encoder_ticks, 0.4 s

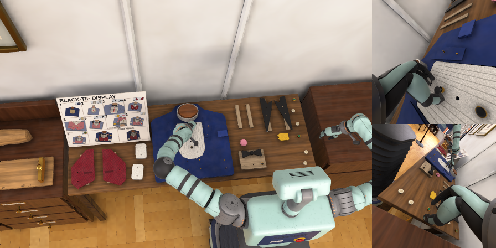R joints 22 80 -13 107 138 -89 -30, 399 -336 1002, 0 0 -100, 20 98 0, 17, tips 13 19 104, 13 60 105, 5 36 62. L joints 82 74 -105 93 96 -21 12, 537 315 892, 0 2 -100, -87 50 1, 11, tips 14 -23 91, 14 -56 92, 5 -36 62. Torso joints 281. Base. Camera -232 482 2761, 40 -7 -91, -10 -99 3
2301,2956,1905,3262,3620,1041,1712,17,13,19,104,13,60,105,5,36,62,2980,2893,852,3105,3145,1809,2186,11,14,-23,91,14,-56,92,5,-36,62,281,0,0,2048

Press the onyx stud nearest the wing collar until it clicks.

2301,2956,1905,3262,3620,1041,1712,17,13,19,104,13,61,105,5,36,62,2972,2876,855,3087,3143,1814,2185,11,14,-23,91,14,-56,92,5,-36,61,281,0,0,2048
